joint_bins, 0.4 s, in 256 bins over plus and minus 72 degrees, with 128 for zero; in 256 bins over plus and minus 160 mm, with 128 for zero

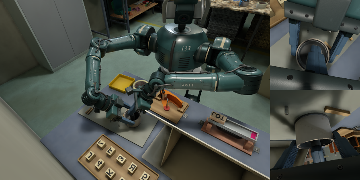R joints 107 23 -117 64 -21 81 84, 505 -53 902, -38 59 -71, -84 -54 0, 75. L joints 110 21 -101 96 97 -52 20, 504 -53 924, 31 -47 -82, -84 -55 0, 0. Torso joints 245. Base. Camera 869 229 1513, -59 -40 -70, -49 87 -7

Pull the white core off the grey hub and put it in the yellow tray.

129 128 129 128 128 129 129 168 128 128 128 128 128 128 128 0 128 128 128 128
